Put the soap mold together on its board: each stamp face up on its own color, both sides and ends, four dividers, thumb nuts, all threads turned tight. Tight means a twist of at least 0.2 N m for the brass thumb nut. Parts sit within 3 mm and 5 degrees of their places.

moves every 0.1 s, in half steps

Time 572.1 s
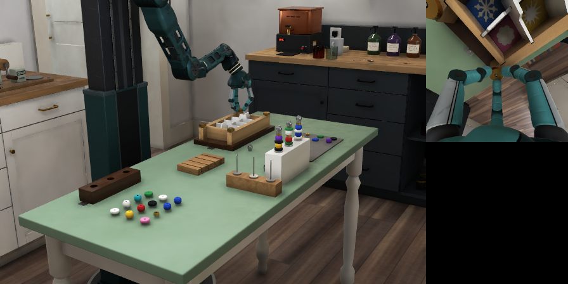C518 R527645811500600500405500530019t500481651i515509650m486508650e474594759

R503502497500578500500
R500502497500576500500i471483479m528483479
R497500497500572500500
R499500499499564499500
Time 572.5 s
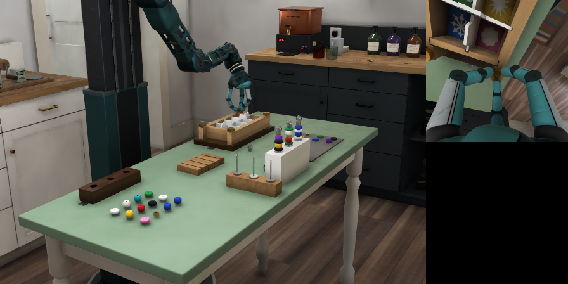C518 R527645810500600501428499570019t500483649i515509650m483510651e478587767

R503502503499554499500t500520489m531482477
R506504500499536501500t500522488i474485481m532481476
Rt500518490m526485480
Rt500519489i475486481m527485479
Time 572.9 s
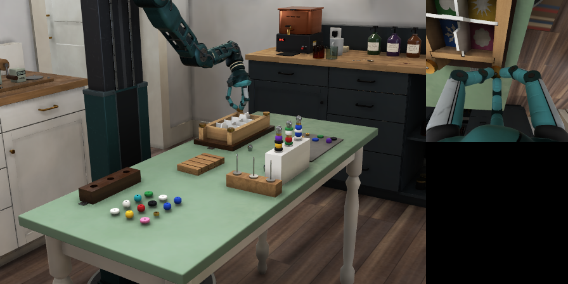C518 R527644811500600500447500585013t500485649i512507649m488507650e481583771

R503512494
R503504500500500500500
hold
hold
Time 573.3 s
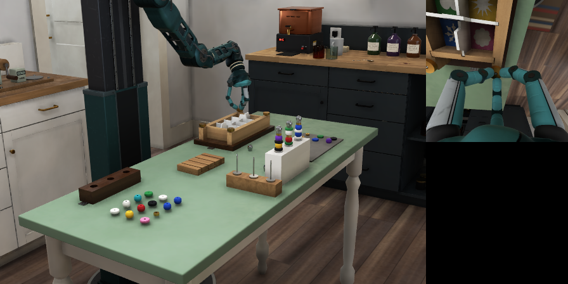C518 R527644811500600500446500584013t500485649i512507649m488507650e481583770

hold
R500502500500500500500
hold
hold
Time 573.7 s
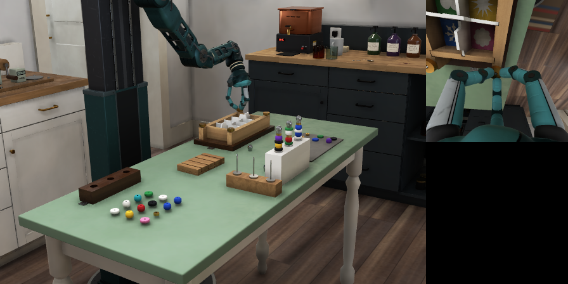C518 R527644811500600500446500584013t500485649i512507649m488507650e481583770

hold
hold
R501504499500502500500t500517490i477487483m524486481
R503510497499506501500t500507497i489493493m513493492
R503512494t500493502i504503501m496502500
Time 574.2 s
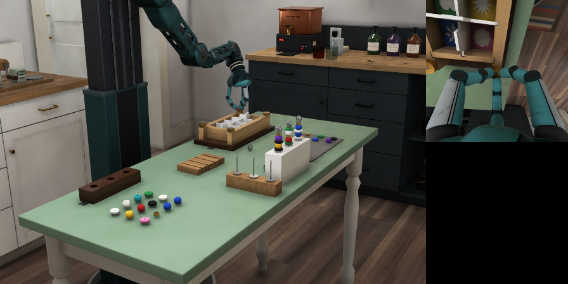C518 R527644811500600500447500585013t500485649i512507649m488507650e481583771

R503512494500504500500t500488504i512507504m488507503
Rt500486504i513508504m486508503
Rt500484505i513507504m486508503
Rt500492502i504503501m495503501
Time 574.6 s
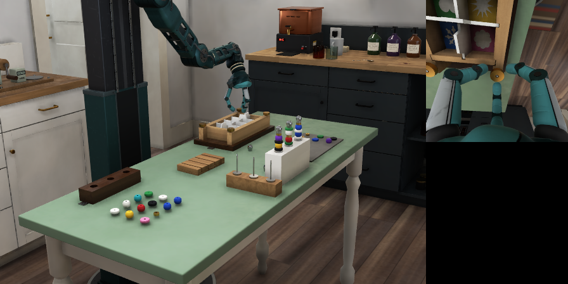C518 R527645810500600500448500586043t500470653i525515653m474515652e481583770

Rt500499500m500500501
Rt500502500i498499500m502499500
hold
hold
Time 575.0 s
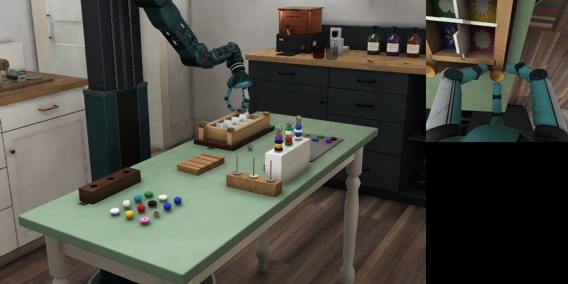C518 R527645810500600500449500586040t500472653i524514653m475514653e482583770

hold
R500488500
R500472503t500498500i502501500m498501500
R498454510500492500500t500492500i507504500m493504500
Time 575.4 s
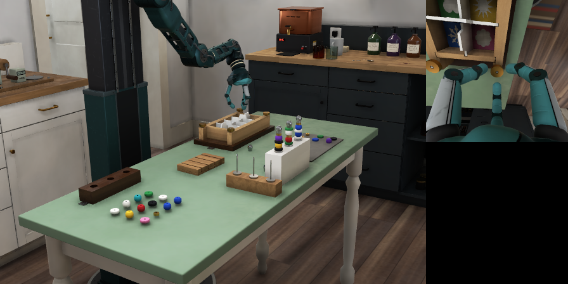C518 R527641811500600500448500585042t500471653i525514653m475515653e481583770

R498442518500482500500t500490500i509505500m492505500
R496442528500474500500
R496446537500468500500
R496448539500466500500
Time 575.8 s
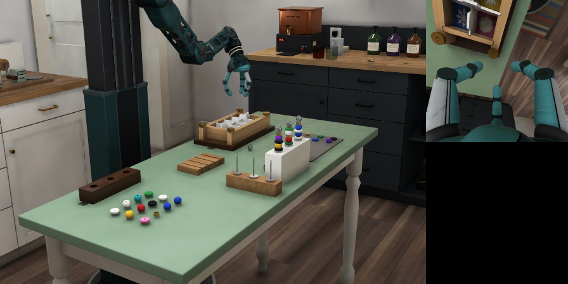C518 R526627817500600500431500573059t500462653i533519653m467519653e481581773

R493452539499466501500
R493458537499466501500
R495464532500468500500
R496472528501474499500
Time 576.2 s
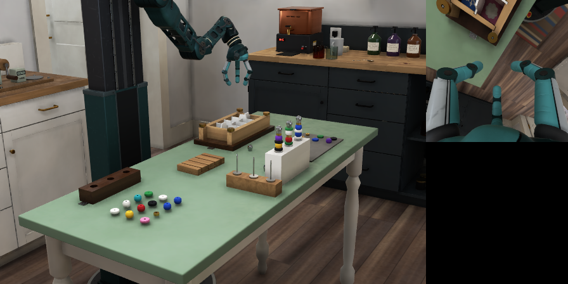C518 R525618825500600500416500554060t500462653i533519653m467519653e480577778

R496480523500480500500
R498486515500488500500
R500494508500492500500
R501498504
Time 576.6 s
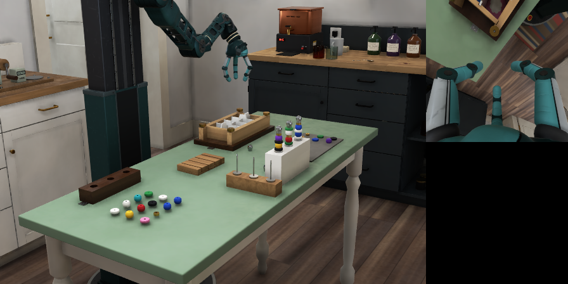C518 R525615828500600499411500546060t500462653i533519653m467519653e479575780

hold
R500502500
hold
hold
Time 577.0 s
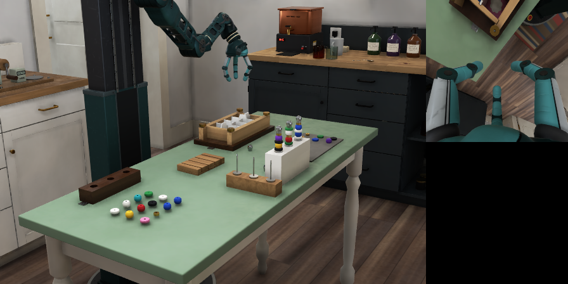C518 R525615828500600500411500546060t500462653i533519653m467519653e479575780

hold
hold
hold
hold
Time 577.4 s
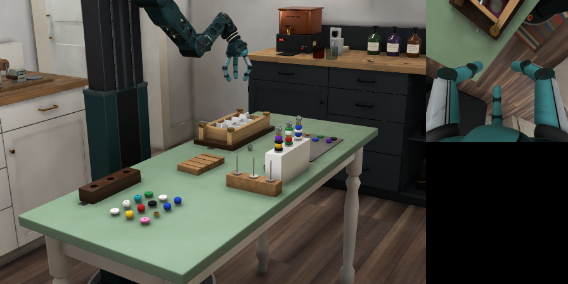C518 R525615828500600500411500546060t500462653i533519653m467519653e479575780

done
